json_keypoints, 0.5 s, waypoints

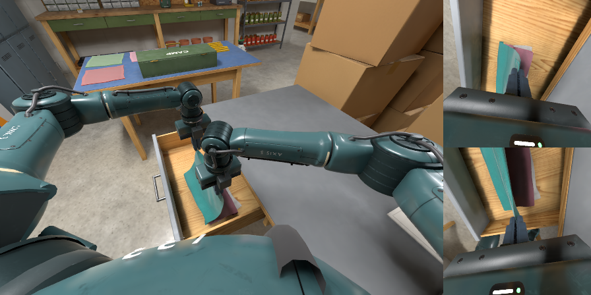R 352 116 831, 1 1 -100, 69 -72 0, 2. L 497 252 832, 0 0 -100, 69 -72 0, 2. Base. Head 18 46. Camera 106 25 1282, 66 22 -72, 31 -95 0
{"right": {"points": [351.2, 115.4, 950.9, 344.5, 124.3, 830.9, 360.0, 108.2, 831.0]}, "left": {"points": [496.9, 252.4, 952.3, 504.8, 244.3, 832.3, 489.5, 260.4, 832.3]}, "base": [0.0, 0.0, 0.000], "head": [0.320, 0.799]}

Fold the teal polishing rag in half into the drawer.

{"right": {"points": [326.3, 141.7, 993.0, 320.1, 149.7, 873.0, 334.0, 135.3, 873.0]}, "left": {"points": [472.3, 278.5, 994.0, 479.2, 271.3, 874.0, 465.4, 285.7, 874.0]}, "base": [0.0, -0.1, 0.000]}
